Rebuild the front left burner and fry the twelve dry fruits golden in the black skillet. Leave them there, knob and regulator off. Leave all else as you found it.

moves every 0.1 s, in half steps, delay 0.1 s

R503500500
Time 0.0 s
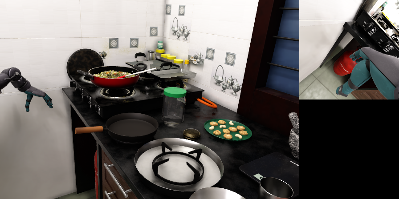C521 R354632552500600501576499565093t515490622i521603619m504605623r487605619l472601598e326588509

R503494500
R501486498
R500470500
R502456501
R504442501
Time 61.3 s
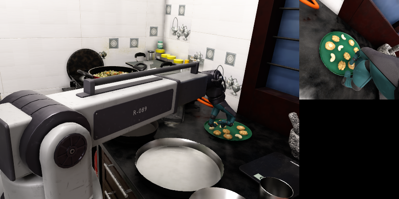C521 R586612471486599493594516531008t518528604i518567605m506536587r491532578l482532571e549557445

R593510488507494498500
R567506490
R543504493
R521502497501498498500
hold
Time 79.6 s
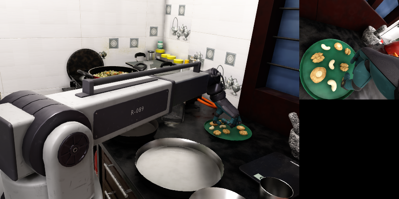C521 R588614479492600503594508467017t517523605i517573605m506536587r491531578l482532570e549561464

hold
hold
hold
R502508501
R503518503
R504528501
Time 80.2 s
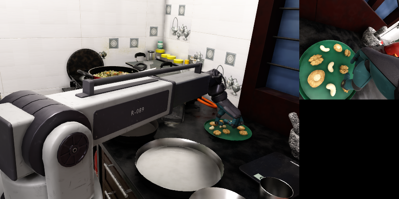C521 R588615479493600502594507467017t517523605i517573605m506536587r491531578l482532570e549563464

R504530501
R503522500
R501512498
R501506498
hold
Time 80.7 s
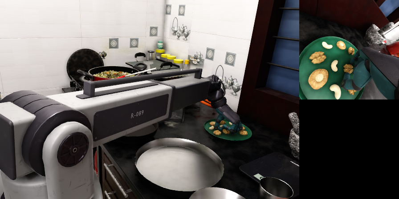C521 R589620480493600502594507467017t517523605i517572605m506536587r491531578l482532570e549567465

Rt500502499i500498500
Rt501505499i501495500
hold
Rt501504500i501495500
R501500498i500496500
Rt500499500i500499500m500500499
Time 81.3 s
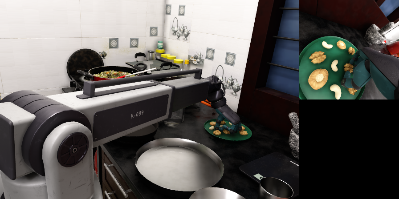C521 R589620480493600502594507467010t518527604i518568605m506536587r491531578l482532570e549567465

Rt499501499i500497498m500498496r500499496l501500497
Rl502499496
Rt500504499i500495499m500498496r500499496
Rm500498496r500499496l501499496
Rm500498496r500499496l501499496
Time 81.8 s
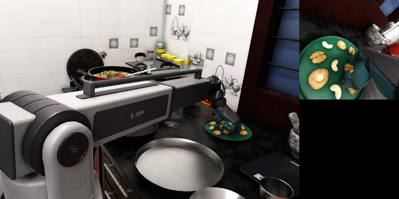C521 R589620480493600502594507467008t517527604i518566605m506534583r492530574l483531566e549567465

Ri501496498m500499496r500499496l501500496
Rm500499496r500499496l501500497
R501500498m500499496r500499496
R501494498
R501488498m500500497r500500497l500501499
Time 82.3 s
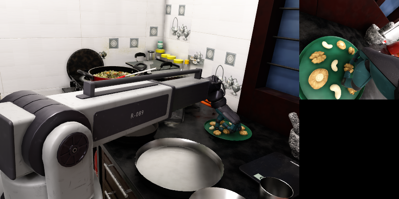C521 R589620480493600502594507467007t518527604i518566605m507532576r492529569l483530560e549566464

R494478498500502500500t500504498i501495499r500500497
R483468495
R461462490503504500500m500501498r500500497
R437462484503506500500
R408468478501508498500
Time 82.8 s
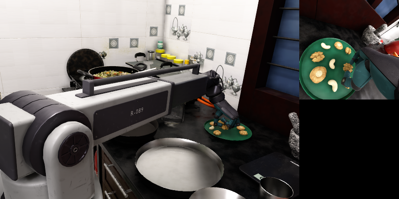C521 R581612478494600504593507464006t518528604i518566605m507533573r492529566l483531559e542559462

R391474473501508498500
R380478470500510497500
R377480467495510496500
R376482468494508495500
R376484471494508492500
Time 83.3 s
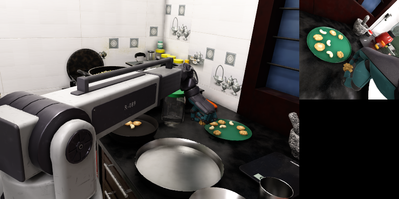C521 R553607471498600504590504457006t518528604i518566605m507533572r492529566l483531559e512555455

R376488471492506491500
R376490471492506491500
R375494470491506489500
R378500470491506489500
R383514469491504489500
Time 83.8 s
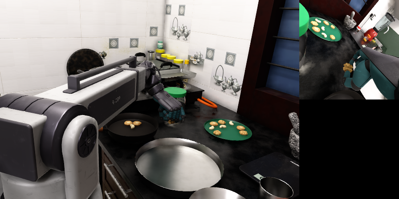C521 R520604463508600498587491452006t518528604i518566605m507533572r492529566l483531559e480556449

R394524469492502491500
R417532473494502495500
R442534478494502498500
R468532488
R486524495t499503498i500497498
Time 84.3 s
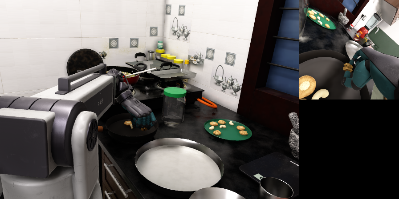C521 R497612456516598492585482451006t518528604i518566605m507533572r492529566l483531559e462565445

R496514499t500501499i500499499r500500499
Rt500499500i500501500r500499500l499500500
Rr499500500l499500500
Rt500498500i500501500r500501500l501500500
Rr500501500l501500500
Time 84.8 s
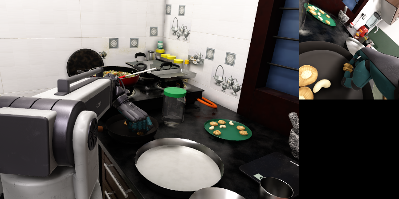C521 R496613455515599492586483451008t518527604i518567605m507533572r492528566l482531558e462566445

Rt500497500i500504500m500500502r500500502l501500502
Rt499498500i499504500m500501508r500501504l500500506
Rm500502509r500501505l500500508
Rm500503509r499502505l500501505
Rm500502507r499502504l500502504
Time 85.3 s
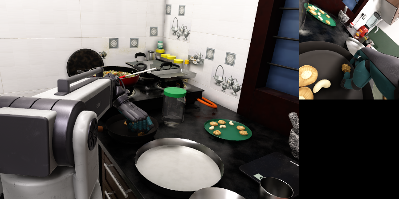C521 R496613456515599492586483451014t517524604i517571605m507534580r492530572l482531564e462566445

Rm500501503r500501503l500501502
Rm500501502r500500502l500501502
Rm500501502r500500502l500500502
Rr500500502
hold
R503496500l500500503
R506490500t500502500i500498500
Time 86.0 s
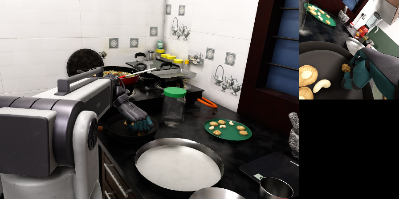C521 R496613456515599492586483451015t517524604i517572605m507536587r492531577l482532569e462566445

R511484502t500505500i500495500
R522480509502500501500
R541476517503502505500t500505498i501494498m500499499r500500498l501500499
R561474527505502507500t500498500i500499500m499500500r499500500l501500500
R584478534508502509500t501500500
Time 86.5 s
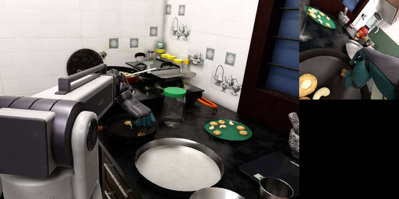C521 R504608459512599493586486450006t517529603i518565604m506536586r491531578l482532570e470560448

R599486539509502511500t500504499i501494498m500500499r500499498l501500499
R610492541511502512500t500499500i500501500m500500501r501500500l500501501
R613500544511502512500t500499500i500501500m500500501
R616506543511500512500
R616510543511500512500r499500500
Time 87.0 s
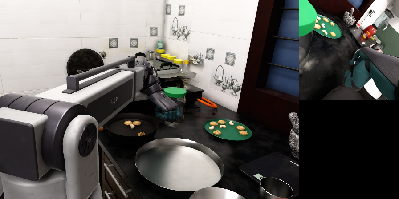C521 R529606469501600500585499448007t518529604i518565605m506536587r492531578l482533571e497556458

R616512541511500512500
R615516539509498511500
R613520541508496509500l501500500
R609522540503496508500
R597520535502498507500
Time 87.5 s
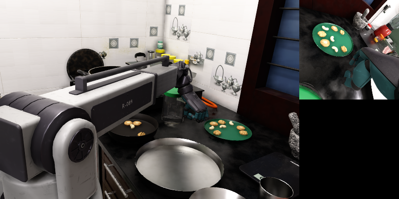C521 R558610481490599507586512450007t518529604i518565605m506536587r491531578l481533571e527557467

R583518527502498504500
R558514519
R538510512502498501500
R519504506
hold
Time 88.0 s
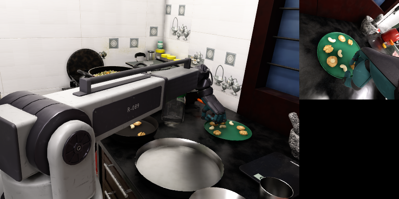C521 R574613487487599508586515451007t518529604i518565605m506536587r491531578l482533571e541559472

hold
hold
R500510500
R503520500
R504528501
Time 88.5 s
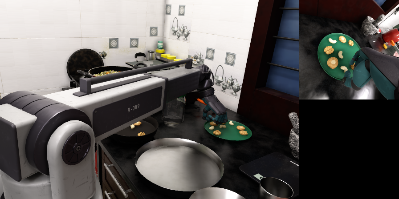C521 R574615487487599508586515452007t518529604i518565605m506536587r491531578l482533571e541561472

R504530501
R504522501
R503512500
hold
hold
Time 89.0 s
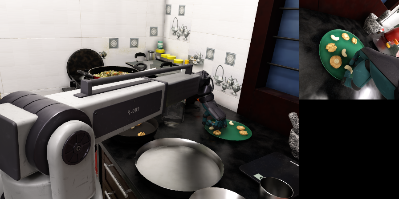C521 R575620487487599508586515452007t518529604i518565605m506536587r491531578l482533571e542565473

R501500498t500501500i500499500
Rt500505500i501496500
hold
Ri500495499
Rt500502500i500495499
Rt499502500i500495499
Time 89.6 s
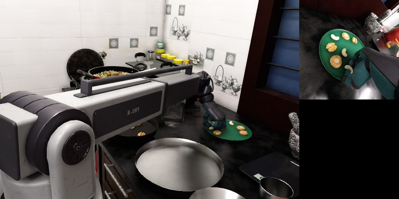C521 R575620487487599508586515452000t518534604i519560604m506536587r491531578l482533571e542565473

Rt500502500i501496499
Rt500500499i500499499m500500499r500500499
Rt500503497i500498498m500499497r500499496l501499497
Rm500498496l502499496
Rt500504498i500496498m500498496r500499496
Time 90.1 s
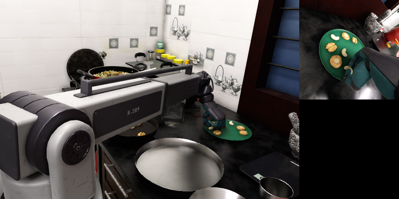C521 R575620487487599508586515452000t518535604i519558603m506535585r491531576l482532569e542565473

Rt500503499i500497499m500498496r500499496l502499496
Rt500501499i500498500m500498496r500499496l501499496
Rm500499496r500499496l501500497
Rr500500496
Rm500501498l500501500
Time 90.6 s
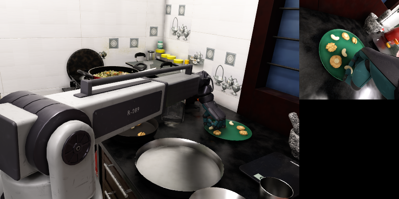C521 R575620487487599508586515452000t518535604i519558603m506533579r491529572l483531563e542565473

R500496500
R500490500
R494482498
R484474494500502500500
R460468488500506500500
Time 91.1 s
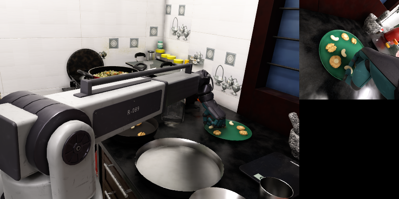C521 R574618487487599508586515451000t518535604i519558604m506534577r491530570l482531562e540562472

R435468486503510500500
R409470479503514500500
R392472474500516500500
R382474471497516497500
R378476470497516497500t500502498i500497499l501500501
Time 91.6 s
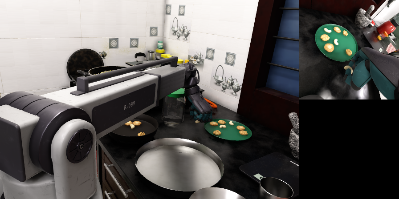C521 R552610482489599510580515442000t518535604i519558604m506534577r491530570l482531562e518556467

R378480470495516496500t500504498i501496499m500499499r500500498l501500500
R375484470495516496500t500504497i501496498m500499498r500500497l501500499
R375490470495514496500m500499497r500499496
R376494468494512498500r500499496l501500499
R379502468494510498500i500497499m500500498r500500496l501500499
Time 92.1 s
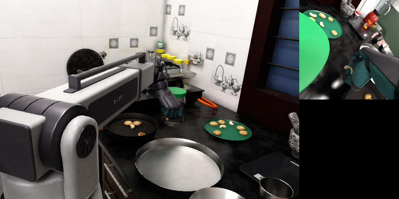C521 R519606474496600509572509432000t518536605i519557603m506533575r492529568l483531560e489554461

R380510470496510499500
R385520471497510503500
R395526471498510506500
R416530474498508506500
R441528483
